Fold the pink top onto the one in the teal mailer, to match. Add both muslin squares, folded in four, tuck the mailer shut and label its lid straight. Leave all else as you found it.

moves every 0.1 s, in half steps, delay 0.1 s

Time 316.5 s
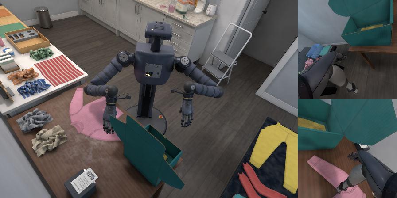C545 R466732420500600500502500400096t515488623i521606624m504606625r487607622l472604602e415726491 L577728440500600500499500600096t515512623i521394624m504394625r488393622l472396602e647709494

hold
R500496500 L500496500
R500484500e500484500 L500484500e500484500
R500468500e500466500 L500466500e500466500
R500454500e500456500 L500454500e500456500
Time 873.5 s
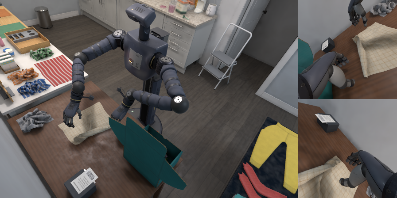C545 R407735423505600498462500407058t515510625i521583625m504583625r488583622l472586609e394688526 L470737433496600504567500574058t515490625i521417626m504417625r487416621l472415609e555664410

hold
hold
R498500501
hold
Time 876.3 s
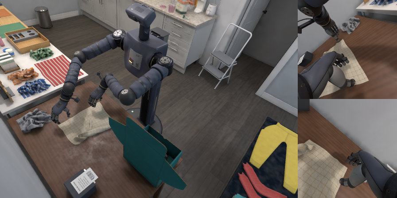C545 R380750437504600497439500421058t515510625i521583625m504583625r488583622l472586609e389694538 L424750482497600503572500570058t515490625i521417626m504417625r487416621l472415609e485681432

R501530502500506500500 L488530513501498502500
R499528503 L491526509501498502500
R498522501500502500500 L496522504500498500500e492510511
R498520501500502500500 L499522503500496500500e492508511
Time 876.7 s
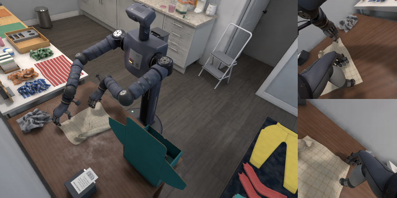C545 R380755437504600497437500423058t515510625i521583625m504583625r488583622l472586609e391696538 L422755484496600504571499571058t515490625i521417626m504417625r487416621l472415609e484685434

R500518500500502500500 L499518503
R500512500 L499510503
hold
hold
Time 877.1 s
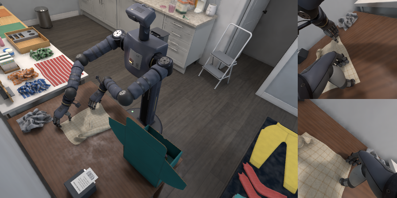C545 R380759437504600497436500424058t515510625i521583625m504583625r488583622l472586609e392698538 L421759485496600504570499572058t515490625i521417626m504417625r487416621l472415609e483686436

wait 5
L500502500
R502502499 L500506500
R502504499 L501508502
L501506502
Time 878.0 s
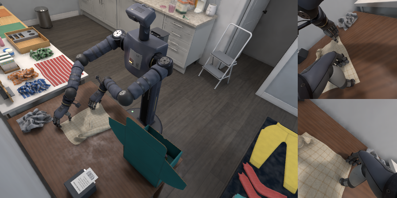C545 R380759437504600497436500424058t515510625i521583625m504583625r488583622l472586609e392698538 L421760485496600504570500572058t515490625i521417626m504417625r487416621l472415609e483687436

R500502500 L500506500
R500504500 L500508500
hold
hold
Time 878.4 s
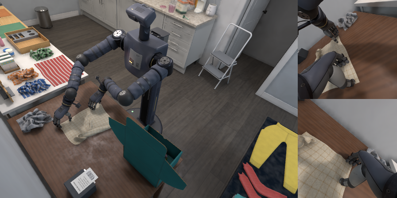C545 R380760437504600496436500424058t515510625i521583625m504583625r488583622l472586609e392699537 L421760485496600504570500572057t515490625i521417626m504418625r487416621l472415609e483687436

Li499500499
hold
hold
R498502501
R498504501 Lm501499501
R500504500
R500506500 Lt500499500
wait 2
Rm500501500 Lm500499502
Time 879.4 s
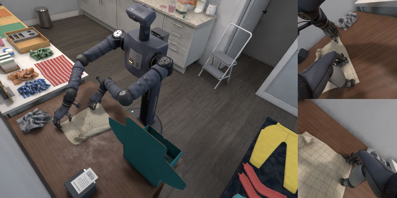C545 R380760437503600496436499424058t515510625i521583625m504583625r488583622l472586609e392699537 L421760485495600503570501572057t515489625i520417625m504418626r487416621l472415609e483687436

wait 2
Lm500498501
hold
R501506502t500505500i500495500m500496501r500495500l500495500 L500506500t500495500i501506500m500505500r500505500l500504500
R502506504 L498506496
R503506505i500495500m500495500r500495500l500496500 L496508496t500495500r500505500l500504500
R505508506t500504500i500495500m500495500r500495500l500496500 L497506495t500496500i500505500m500505500r500505500l500504500
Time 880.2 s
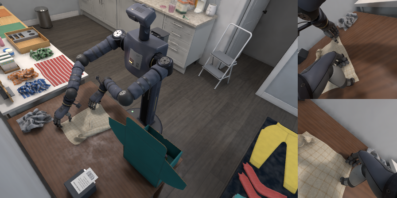C545 R381760437503600496436499424050t515514625i521578625m504580625r488579622l472581609e392699538 L421760484496600504570501572048t515485625i521422625m504421625r487421621l472419609e483687436

R506508508t500504500i500495500m500495500r500495500l500496500 L497506495t500496500m500505500r500505500l500504500
R505508506t500504500i500495500m500495500r500495500l500496500 L495508494t500496500i500504500m500505500r500505500l500504500
R505510506t500504500i500495500m500496500r500495500l500496500 L495508494t500496500i500504501m500505501r500505500l500504500
R505510506t500504500i500495500m500496500r500495500l500496500 L497508495t500495500m500504501r500505500l501504500
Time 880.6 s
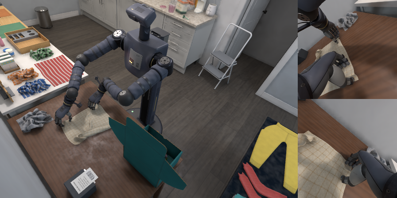C545 R382760438503600496436499423038t514520624i521572626m504574625r488573622l472576609e392700539 L420760483496600504570500572041t515483625i521427625m504427625r487427621l472424609e483687436

R505510506t501503500i500494500m500496500r500495500l500495500 L496508493t500495500i500505500m500504500r500505500l501504500
R504508507t501503500i500494500m500496501r500495500l500495500 L496508493t500495500i500507500m500505500r500505500l500504500
R504510507t501503501i500494500m500496501r500495500l500495500 L496508493t500494500i500506500r500504500l500504500
R505510506t500503501i500494500m500496501r500495500l500495500 L496508493i500506500m500504501r500504500l500505500
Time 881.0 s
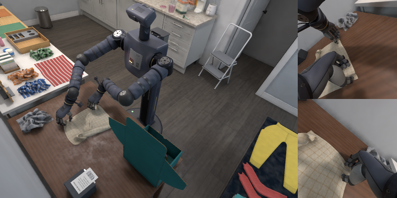C545 R383760439503600496436499424029t515524624i521566626m504570625r488567622l472570609e392700540 L419760483496600504570500572032t515480625i521433626m504432625r487433621l472429609e483687436

R506510508t500504500i500494500m500496500r500495500l500495500 L495508494t500494499i500507499m500504500r500505500l500505500
R505512506t500505500i500494500m500495500r500495500l500495500 L494510492t500493499i500507499m500505500l500506500
R505510506t500504500i500494500m500495500r500495500l500494500 L495508491i500506500m500504501r500505500l500506500
R505510506t500504500i500494499m500496500r500495500l500494500 L496508493t500495500i500504500m500504501r500505500l500506500
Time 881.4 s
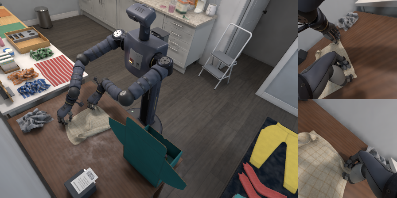C545 R384760441503600496436499423015t514531624i521558626m504564625r488560622l472563609e391700541 L418760481496600504570500572018t515473624i521442625m504438625r487439621l472436610e483687435

R504510507t501504500i500493499m500496500r500495500l500494500 L495506494t500495500i500505500m500504500r500505500l500506500
R504510507t501504500i500494499m500496500r500495500l500494500 L495508494t500495500i500505500m500504500r500505500l500506500
R503510505t501503500i500495500m500496500r500495500l501494500 L496508493t500494500i500505500m500504500r500505500l500506500
Rt500503501i500496500m500496501r500495500l501494500 L497506495t500494500i500505500m500504501r500505500l500506500
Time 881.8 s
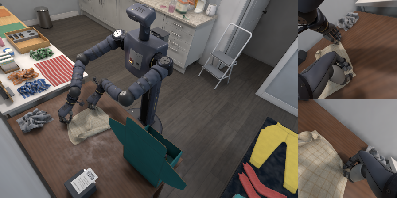C545 R385760442503600496436499424004t515536624i521552625m504559625r488555622l472556609e391700542 L417760480496600504570499572010t515470625i521447626m504443625r487444621l472443610e483686435

R501508502t500503500i500495499r500495500l500494500 Lt500494500i500505499m500504500r500505500l500506500
Rt500504500m500496500r500495500l500495500 Lt500493499i500505498m500504500r500505500l501505499
Rt500506500m500495500 Lt500493500m500504500r500505500
Rt501505500i499498499 Lm500504500
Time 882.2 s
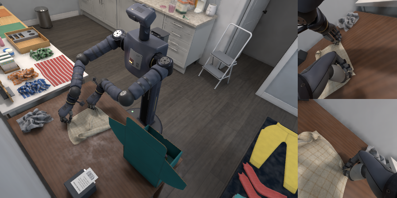C545 R385760442504600496436499424000t514538625i522551626m504554625r488548622l472550610e391700542 L417760480496600504570499572001t515465625i522451625m504447625r487450622l472450609e484686435

Rt501501499m500495500 Lt500498499m500505500l500501500
R500506500m500495500 L501502497t501489497i499503499m500502499
R500498500t501504499i499498499m500499500 L503494496t503472489i498512495m500506496
R502488499502500499500t502521493i499490496m500498498 L504484496t505459479i497519491m501509494
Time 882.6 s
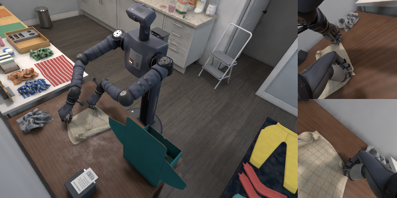C545 R385760442504600497436500423000t514537625i521551626m504549626r488547622l472549610e391700542 L417760480496600504570499572000t515462625i522449626m504450625r487453622l472451609e484686435

R504478498t505536484i498483492m501494495 L504478496497500499500t507457475i496523488m501511494
R506472495t507544474i498476487m501489493 L508474494
R512468492 L513470491
R517466489 L516466487
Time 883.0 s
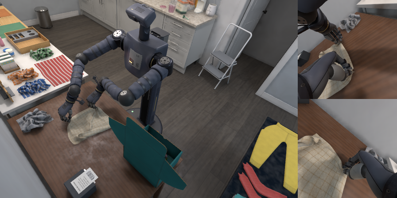C545 R386755441504600497436500424000t515542624i522552626m506551625r488547622l472549610e390699542 L419755479497600503570500572000t516459624i522449626m508449625r487453622l473451609e484684434

R518466487 L516464487i496524487e512474480
R512474489 L512474489t505459475e509480487
R507486496 L506488495e505490493
Le500498500
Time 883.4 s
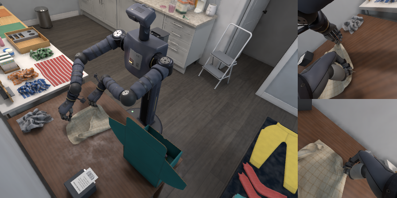C545 R389749439504600497435500424000t515543624i521553626m506551625r488547622l472549610e390697540 L421749476497600503570500572000t516459624i522448626m508449625r487453622l473451609e487680430

hold
hold
hold
hold
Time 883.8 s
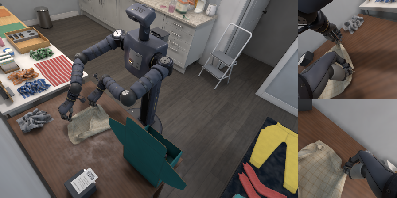C545 R389749439504600497436500424000t515544624i521553626m506551625r488547622l472549610e390697539 L421749476497600503570500572000t516459624i522448626m508449625r487453622l473451609e487679430

R500502500 L501502502
hold
hold
hold
R512478492500498500500 L510478493
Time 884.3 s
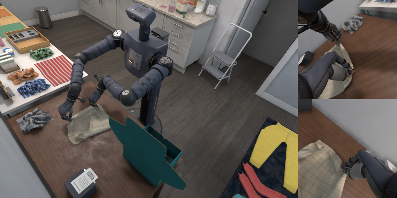C545 R389749439504600497436500424000t515544624i521553626m506551625r488547622l472549610e390697539 L421749476497600503570500572000t516459624i522448626m508449625r487453622l473451609e487679430

R521454485500496500500 L520456486
R526444480500496500500 L526444480501502502500e525464474
R525446483500496500500 L526446480e527462473
R523446484500494500500 L524446481500502500500e526460476
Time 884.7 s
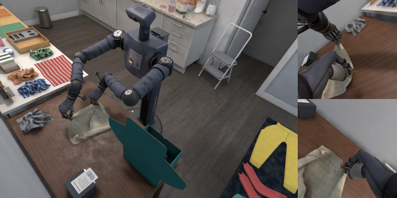C545 R393740436504600497437501422000t515544624i521553626m506551625r488547622l472549610e390694537 L426740473496600503570500571000t516459624i522448626m508449625r487453622l473451609e490675426

R522444482 L523448484500502500500
R524446481499496498500e500470478 L523448484500502500500
R525446483500496500500 L524446481500502500500
R525442483500496500500 L526442480
